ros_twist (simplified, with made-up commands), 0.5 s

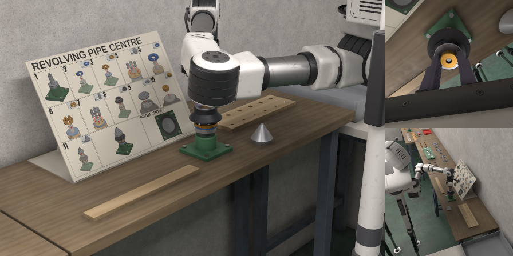R 623 85 1000, 0 0 -100, -43 -90 0, 27. Base. Camera -402 1193 1524, 65 -67 -37, -72 -69 -2

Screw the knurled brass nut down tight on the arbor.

twist: {linear: {x: 0.000, y: 0.001, z: -0.001}, angular: {x: 0.00, y: 0.00, z: 0.00}}
gripper: {position: 0.042}
cmd_vel: {linear: {x: 0.000, y: 0.000}, angular: {z: 0.000}}
